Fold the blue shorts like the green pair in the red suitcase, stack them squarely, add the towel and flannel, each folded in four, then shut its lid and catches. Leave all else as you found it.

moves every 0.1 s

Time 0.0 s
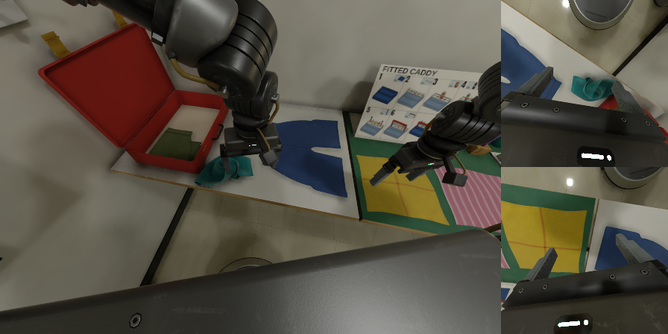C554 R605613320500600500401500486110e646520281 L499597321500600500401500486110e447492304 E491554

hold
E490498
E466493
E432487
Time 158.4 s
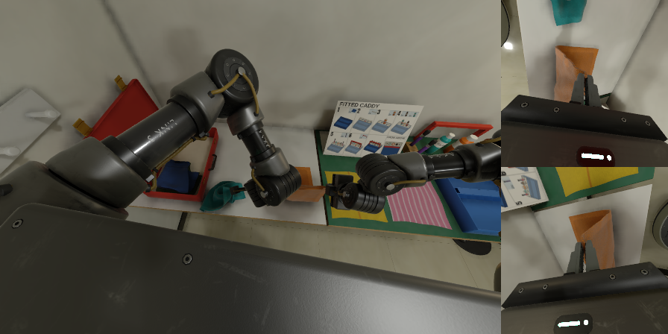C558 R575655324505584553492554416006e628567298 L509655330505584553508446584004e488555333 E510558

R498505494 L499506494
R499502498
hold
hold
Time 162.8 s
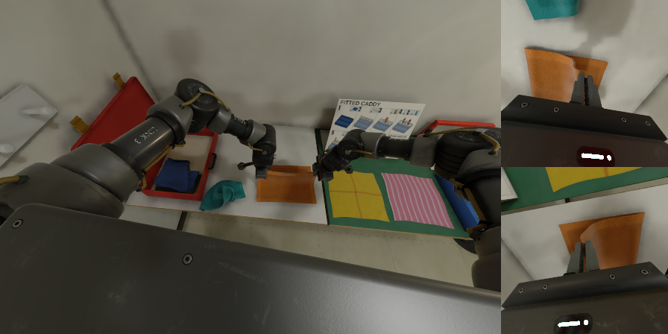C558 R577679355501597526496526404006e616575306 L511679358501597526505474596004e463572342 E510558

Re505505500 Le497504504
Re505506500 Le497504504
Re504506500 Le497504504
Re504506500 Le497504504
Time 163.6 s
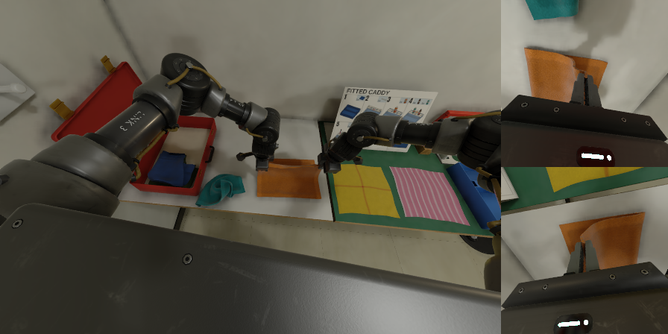C558 R577663354501597526496526404006e620564306 L511663358501597526504474596004e461560345 E510558

Re503508500 Le497506502
R500500500e502507500 Le497504502
Re501506500 L499500500e497503501
Re501504500 Le498503500
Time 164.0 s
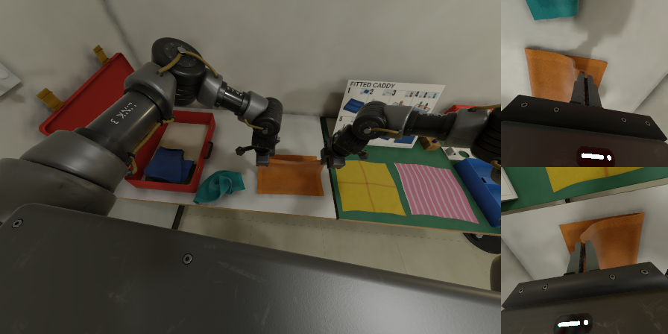C558 R577655354501597526496526404006e621559305 L511655358501597526504474596004e460554345 E510558

R500500500 L500501500
Re500503500 Le499503501
hold
hold
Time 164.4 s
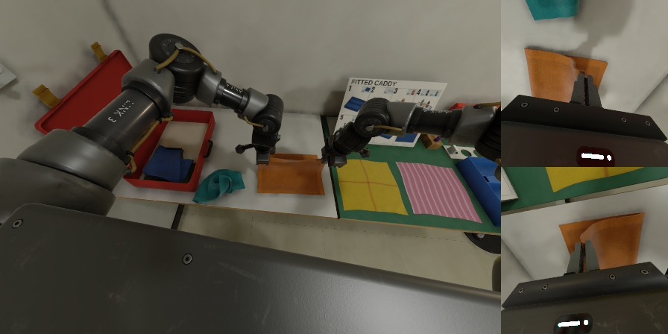C558 R577653355501597526496526403006e621558305 L511653358501597526504474596004e459553346 E510558

hold
hold
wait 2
R499500499 L499500498 B501500499
R498500497 L498500496 B503500497
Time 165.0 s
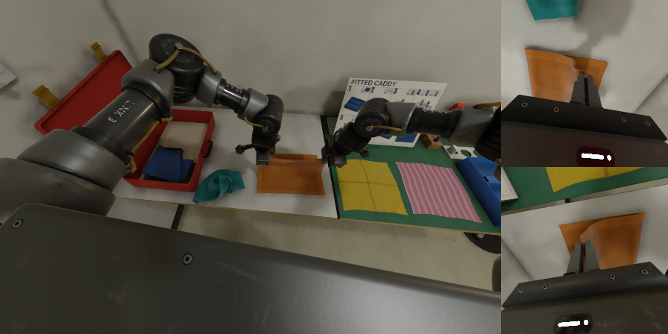C558 R577653354501597526496526404006e621558305 L511653357501597526504474596004e459553346 E510558

R497500495 L496500494 B506500495
R496501494500499500500 L495501492499499500500 B508500493
R494501492 L494501490 B511500491
R492501491500499500500 L493501488500498500500 B513500489
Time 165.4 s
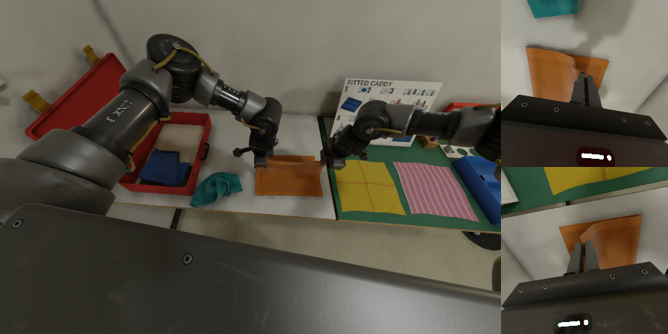C558 R575653351501597526497526404006e621558305 L509653354501597526503474597004e458553345 E510558

R490500490500498500500 L491500487500498500500 B514500487
R489500490 L489500485 B515500486
R488500489499498500500 L487500485499498500500 B516500486
R487500491500498500500 L486500485499497500500 B516500487
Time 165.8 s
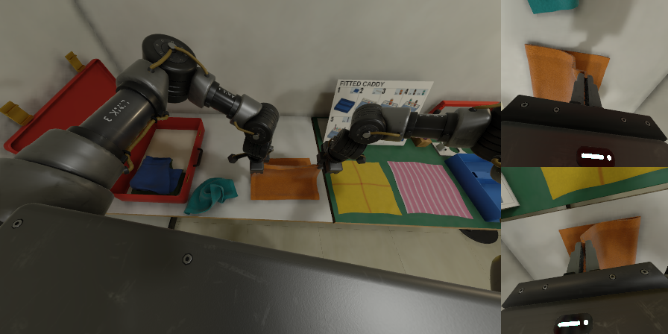C558 R571653347500597526499526403006e620558306 L504653348500597526500474597004e455553346 E510558

R486500492500497500500 L486500486 B515500487
R486500493500497500500 L487500487500498500500 B513500488
R487500493e496501504 L487500487500498500500e498497500 B512500489
R489499494500498500500e493498505 L488500489500497500500e497497501 B510500491
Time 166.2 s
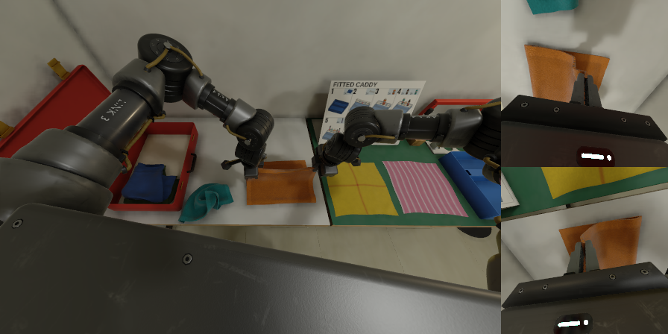C558 R565653345499597526502526403006e617559307 L499653343500597526497474597004e453553346 E510558

R490499496500498500500 L490499492 B508500493
R491500499500498500500 L492500495499498501500 B505500496
R493500501 L493500497
R495500502500499500500 L494500498500499500500
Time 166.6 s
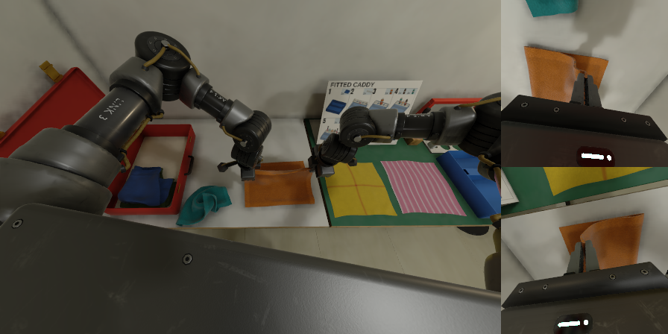C558 R562653344499597526504526404006e615558309 L496653341498597525495474597004e453552347 E510558

R496499501
R497499501500499500500 L497500499500499500500
L499500500
hold
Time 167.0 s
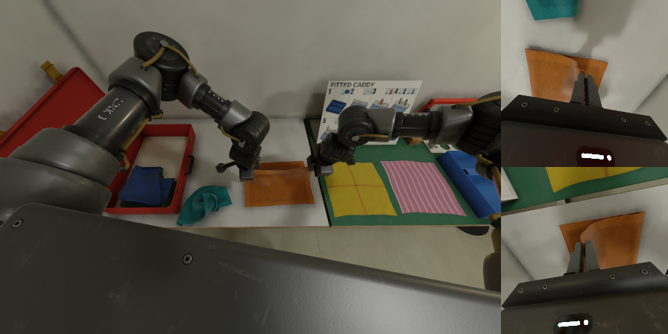C558 R561653345498597526506526404006e614559310 L495653341498597526494474596004e452553347 E510558

hold
hold
hold
hold
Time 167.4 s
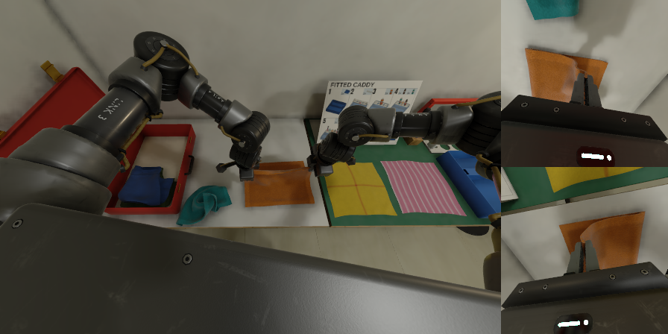C558 R561653345498597526506526404006e614558310 L495653341498597526494474596004e452553347 E510558

R500506507497500500500 L499506506497500500500
R500513514494500499500 L498513513493500499500
R499520520490500499500 L497520519489500499500
R498523523487500499500 L498523522487500498500
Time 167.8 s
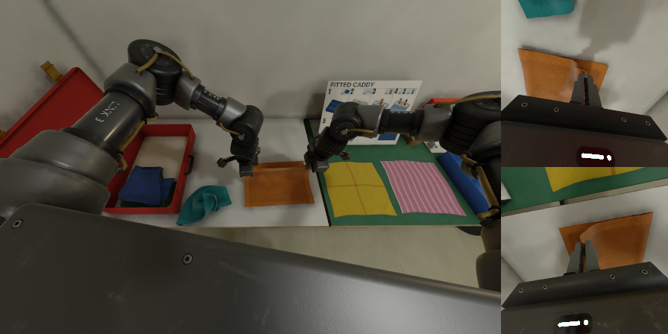C558 R561657350499598518506518402006e610561313 L494657346498598518494482598004e446556348 E510558

R499524523485500499500 L499524522485500498500
R501524522486500499500 L500524521485500499500
R500524520488500499500 L500523520487500499500
R500522519490500499500 L500523519490500499500
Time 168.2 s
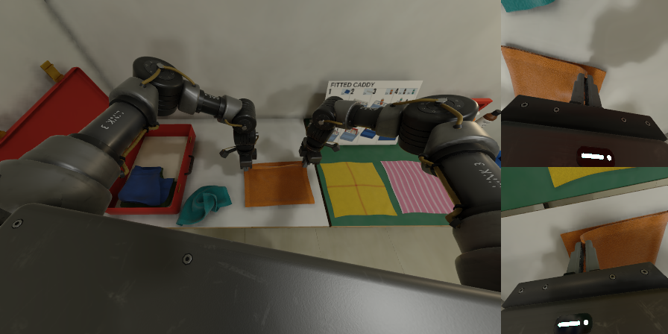C558 R561669359500600496506497400006e594567319 L494668355500600496494504600004e444564348 E510558

R500518516493500499500 L500518516494500499500
R500512513497500499528 L499513511497500500530
R501508509 L500507507499500500500
R501504506 L500505505
